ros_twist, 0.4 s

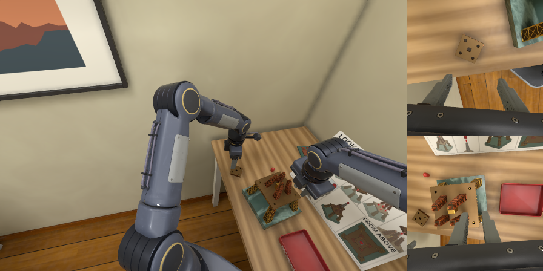R 473 -39 246, 20 -3 -98, -56 -82 -9, 21. L 539 240 124, -1 0 -100, -84 -55 1, 74. Base. Camera 40 48 801, 58 41 -71, 58 -82 0

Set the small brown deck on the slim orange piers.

right_twist: {linear: {x: -0.095, y: -0.202, z: -0.079}, angular: {x: 0.04, y: 0.24, z: -0.02}}
right_gripper: {position: 0.021}
left_twist: {linear: {x: 0.067, y: -0.035, z: -0.131}, angular: {x: 0.01, y: -0.02, z: -0.64}}
left_gripper: {position: 0.074}
cmd_vel: {linear: {x: 0.000, y: 0.000}, angular: {z: 0.000}}
